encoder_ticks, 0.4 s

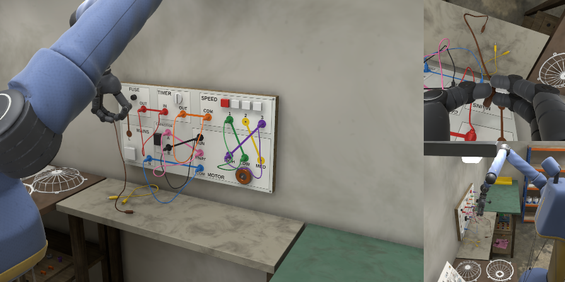R joints 130 8 -115 108 -61 19 85, 706 113 1150, 22 1 -98, -24 97 -4, 0, tips 0 -15 158, 15 3 161, -15 7 160. Torso joints 704. Base. Camera -398 -933 1526, 83 48 -29, 50 -87 -1
3523,2139,736,3277,1352,2261,3014,0,0,-15,158,15,3,161,-15,7,160,704,0,0,2048

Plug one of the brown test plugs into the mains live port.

3472,2070,713,3215,1378,2235,2962,0,0,8,141,15,-16,146,-15,-14,146,705,0,0,2048
